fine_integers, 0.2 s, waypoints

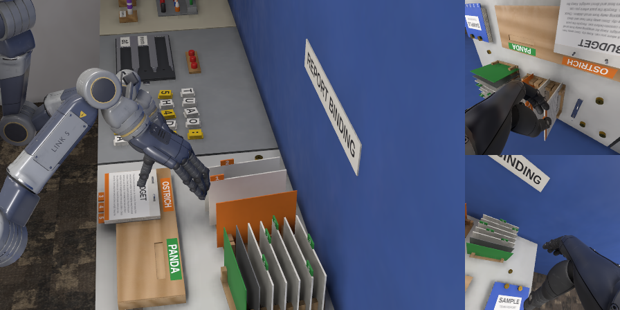R 539 -203 1318, 0 0 -100, 100 0 0, 96, tips 15 -12 123, 21 106 124, 4 106 125, -13 107 122, -28 104 102. L 464 264 1068, 62 55 -56, -9 75 65, 12, tips 15 -33 125, 23 -60 125, 6 -60 125, -10 -40 66, -21 -39 59. Base. Camera 779 -1235 2135, -10 81 -58, 99 12 0
53893,-20340,131810,-22206,-22198,17,9600,1493,-1203,12306,2112,10563,12425,394,10632,12533,-1255,10667,12163,-2815,10435,10223,46443,26356,106833,2014,23076,8990,1170,1516,-3345,12471,2336,-6020,12494,593,-6010,12487,-978,-4017,6606,-2146,-3868,5949,0,0,0

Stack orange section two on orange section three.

53921,-20348,131793,-22206,-22202,20,9600,1492,-1200,12307,2112,10562,12425,393,10631,12533,-1256,10666,12164,-2816,10434,10224,51296,27057,107781,-1,24418,7451,1199,1530,-3351,12472,2352,-6012,12571,589,-6074,12490,-983,-4009,6610,-2123,-3869,5950,0,-1,0
